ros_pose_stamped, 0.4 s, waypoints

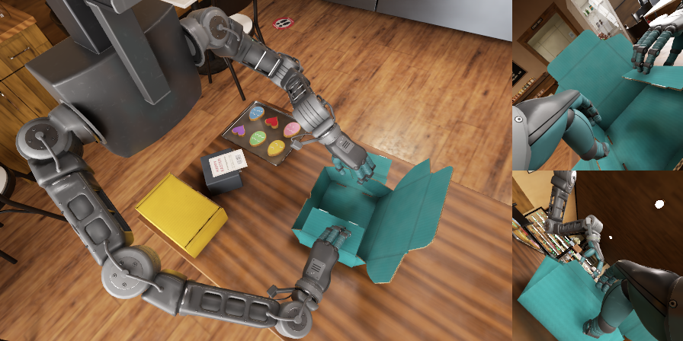R 602 33 77, 9 77 -64, -22 64 74, 64, tips 15 7 125, 21 86 126, 4 86 125, -13 87 122. L 539 221 108, 18 10 -98, -98 5 -18, 40, tips 16 -19 124, 21 -74 125, 4 -74 125, -12 -75 121. Base. Camera 698 -239 839, -45 36 -82, 77 63 -14
right_pose: {position: {x: 0.6020, y: 0.0328, z: 0.0774}, orientation: {x: -0.083, y: 0.901, z: 0.417, w: 0.089}}
right_gripper: {position: 0.0643}
right_thumb: {thumb_x: 0.0147, thumb_y: 0.0068, thumb_z: 0.1246}
right_index: {index_x: 0.0209, index_y: 0.0860, index_z: 0.1256}
right_middle: {middle_x: 0.0042, middle_y: 0.0862, middle_z: 0.1251}
right_ring: {ring_x: -0.0125, ring_y: 0.0870, ring_z: 0.1220}
left_pose: {position: {x: 0.5390, y: 0.2211, z: 0.1075}, orientation: {x: -0.687, y: 0.718, z: -0.026, w: 0.102}}
left_gripper: {position: 0.0403}
left_thumb: {thumb_x: 0.0156, thumb_y: -0.0189, thumb_z: 0.1239}
left_index: {index_x: 0.0208, index_y: -0.0743, index_z: 0.1254}
left_middle: {middle_x: 0.0044, middle_y: -0.0741, middle_z: 0.1253}
left_ring: {ring_x: -0.0123, ring_y: -0.0747, ring_z: 0.1213}
base: {forward: 0.0000, left: 0.0000, turn_left: 0.000}

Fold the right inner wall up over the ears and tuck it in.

right_pose: {position: {x: 0.6013, y: 0.0316, z: 0.0744}, orientation: {x: -0.083, y: 0.902, z: 0.413, w: 0.089}}
right_gripper: {position: 0.0613}
right_thumb: {thumb_x: 0.0148, thumb_y: 0.0069, thumb_z: 0.1246}
right_index: {index_x: 0.0210, index_y: 0.0809, index_z: 0.1256}
right_middle: {middle_x: 0.0042, middle_y: 0.0864, middle_z: 0.1252}
right_ring: {ring_x: -0.0125, ring_y: 0.0872, ring_z: 0.1220}
left_pose: {position: {x: 0.5148, y: 0.2302, z: 0.1067}, orientation: {x: -0.788, y: 0.608, z: -0.054, w: 0.079}}
left_gripper: {position: 0.0402}
left_thumb: {thumb_x: 0.0155, thumb_y: -0.0191, thumb_z: 0.1239}
left_index: {index_x: 0.0213, index_y: -0.0746, index_z: 0.1248}
left_middle: {middle_x: 0.0043, middle_y: -0.0742, middle_z: 0.1252}
base: {forward: 0.0000, left: 0.0001, turn_left: 0.000}
